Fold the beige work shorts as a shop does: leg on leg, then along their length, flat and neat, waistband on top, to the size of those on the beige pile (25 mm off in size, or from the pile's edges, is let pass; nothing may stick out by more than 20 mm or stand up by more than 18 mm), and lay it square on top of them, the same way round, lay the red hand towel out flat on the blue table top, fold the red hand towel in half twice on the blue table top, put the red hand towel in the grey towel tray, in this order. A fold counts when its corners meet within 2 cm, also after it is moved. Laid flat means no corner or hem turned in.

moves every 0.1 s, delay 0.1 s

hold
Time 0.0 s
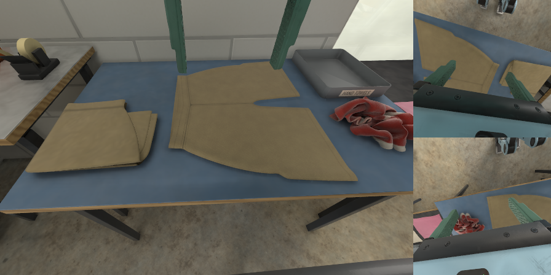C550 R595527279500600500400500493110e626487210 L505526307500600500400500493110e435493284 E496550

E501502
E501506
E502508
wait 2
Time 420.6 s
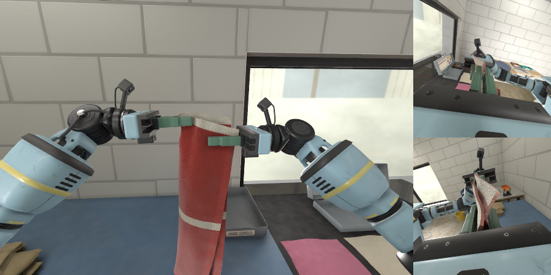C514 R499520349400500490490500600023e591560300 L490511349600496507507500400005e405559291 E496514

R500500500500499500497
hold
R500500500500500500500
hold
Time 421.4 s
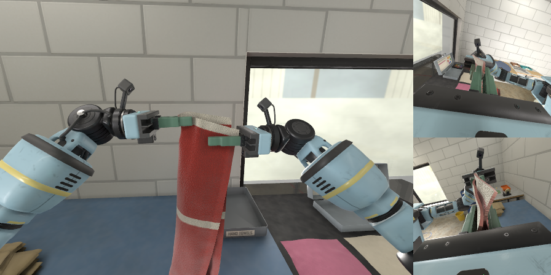C514 R499520349401500490490500599020e591560300 L490511349600496507507500400005e405559291 E496514

hold
R500500500500500500497
hold
hold
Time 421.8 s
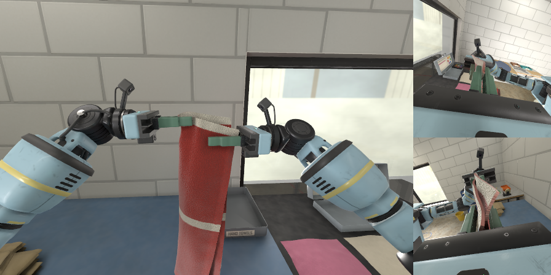C514 R499520349401500490490500599023e591560300 L490511349600496507507500400005e405559291 E496514

hold
hold
hold
hold
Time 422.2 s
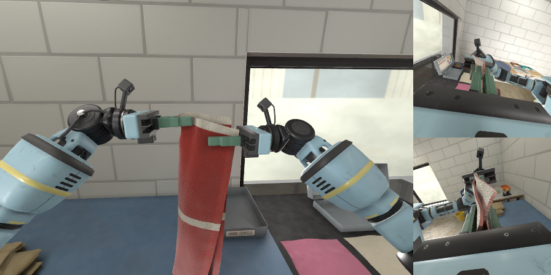C514 R499520349401500490490500599020e591560300 L490511349600496507507500400005e405559291 E496514

R500500500500500500503
hold
hold
R500500500500500500497
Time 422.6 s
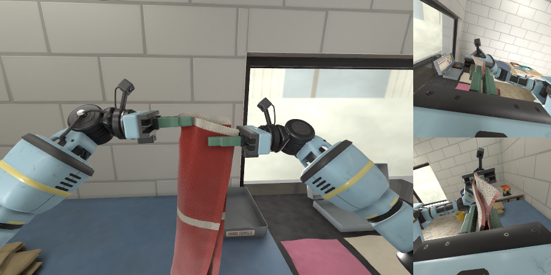C514 R499520349401500490490500599023e591560300 L490511349600496507507500400005e405559291 E496514

hold
R500500500500500500490
hold
R500500500500500500510
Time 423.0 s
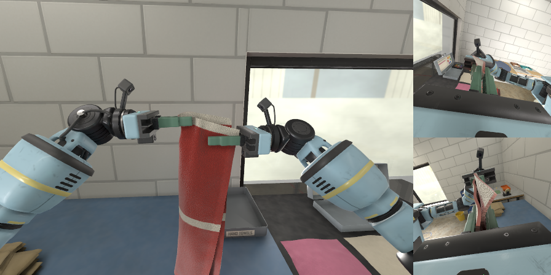C514 R499520349401500490490500599013e591560300 L490511349600496507507500400005e405559291 E496514

hold
hold
hold
hold
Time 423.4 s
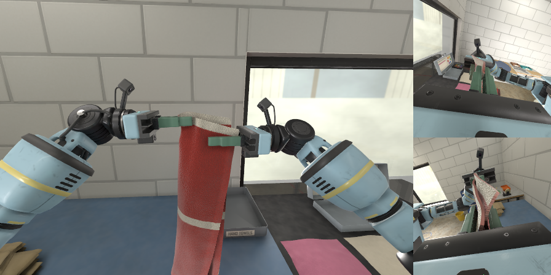C514 R499520349401500490490500599023e591560300 L490511349600496507507500400005e405559291 E496514

hold
hold
hold
hold
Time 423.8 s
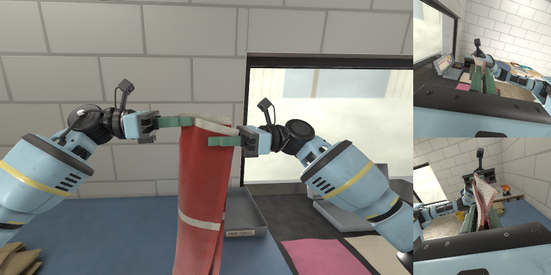C514 R499520349401500490490500599023e591560300 L490511349600496507507500400005e405559291 E496514

hold
hold
hold
hold
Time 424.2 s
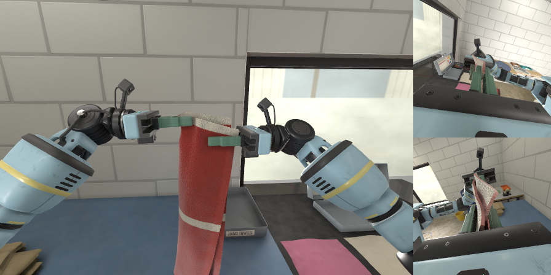C514 R499520349401500490490500599023e591560300 L490511349600496507507500400005e405559291 E496514

R500500500500500500497
R500501499500500500496
R501503499
R501505500500500500503
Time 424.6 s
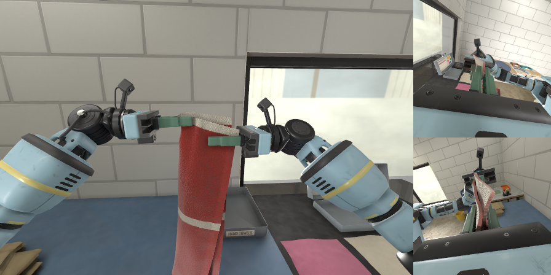C514 R499521349401500490490500599019e592560299 L490511349600496507507500400005e405559291 E496514

R502505500
R502506499
R502507499500500500497
R501506500
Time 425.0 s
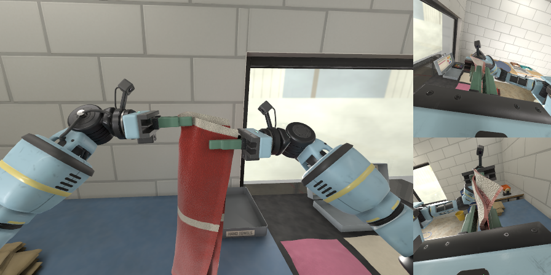C514 R500523348401500490490500599022e592562299 L490511349600496507507500400005e405559291 E496514

R501505500500500500496
R501505499
R502504499500500500503
R501502500
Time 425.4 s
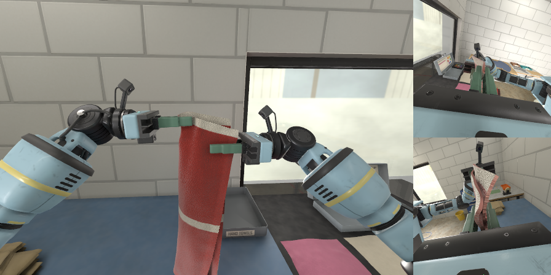C514 R500525348401500490490500599018e593564298 L490511349600496507507500400005e405559291 E496514

hold
hold
hold
hold
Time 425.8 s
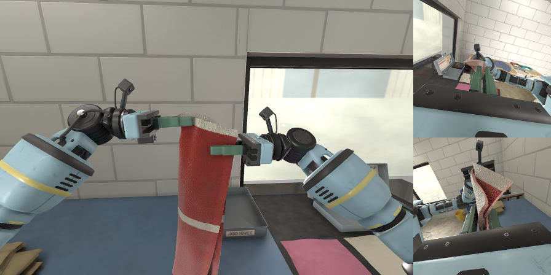C514 R500526348401500490490500599021e593564298 L490511349600496507507500400005e405559291 E496514

hold
hold
hold
hold
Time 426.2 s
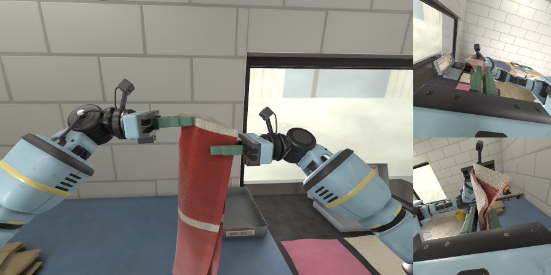C514 R500526348401500490490500599021e593564298 L490511349600496507507500400005e405559291 E496514

hold
hold
hold
R507502500500500500514
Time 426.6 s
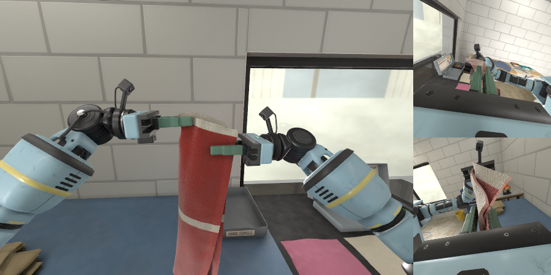C514 R500526348401500490490500599021e593564298 L490511349600496507507500400005e405559291 E496514

R515505501500500500522
R520507502
R522508502500500500508
R525510502
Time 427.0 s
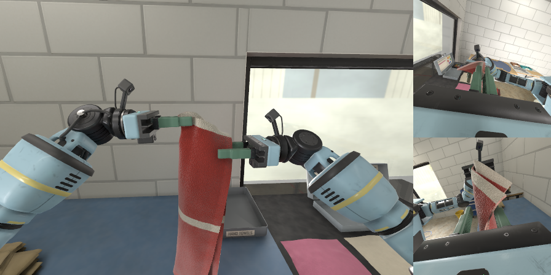C514 R505527349401500490490500599043e596565297 L490511349600496507507500400005e405559291 E496514

R528512503500500500506
R530515503
R528518502500500500503e515506490
R524520502
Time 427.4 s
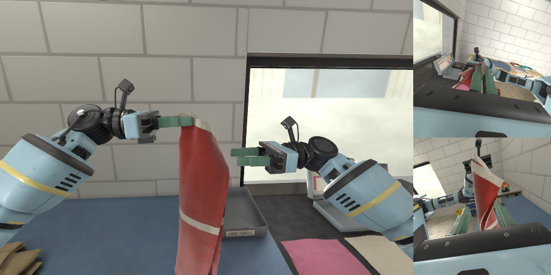C514 R519534350400500490490500600056e603569292 L490511349600496507507500400005e405559291 E496514

R519522501500500499500
R514527500
R512530499500501498500 L500499500
R511535497500501498500 L500498500
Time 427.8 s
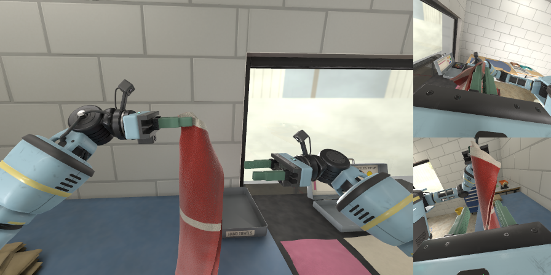C514 R526542350400501490490500600056e606573290 L490511349600496507507500400005e405559291 E496514

R511538496500501498503 L500497500
R509541496500501498500 L500496499
R508543495500501498500 L500496500
R507542494500501498500e509514487 L500495500
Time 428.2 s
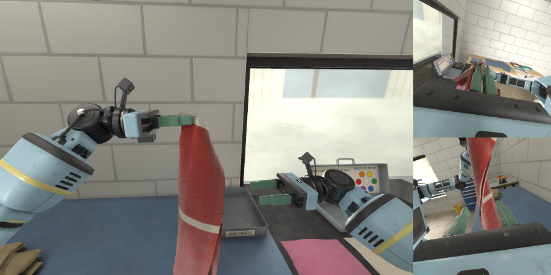C514 R530559349400503492492500600059e610580284 L490510349600496507507500400005e405558291 E496514

R506543494500501498500e508512487 L500494500
R504542495501501498500 L500493499
R501539495501501498500 L500493499
R500538496 L500494501
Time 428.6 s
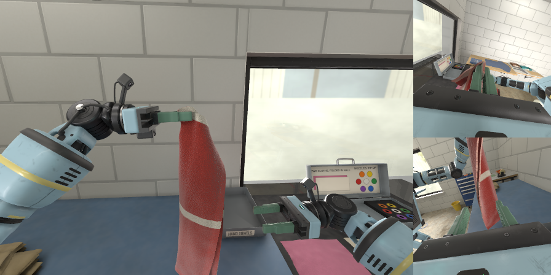C514 R533577347400506494494500600059e613586279 L490507349600496507507500400005e406556292 E496514

R500536496 L500493501
R500534497 L500492500
R500533497 L500492499
R499531497 L500493499
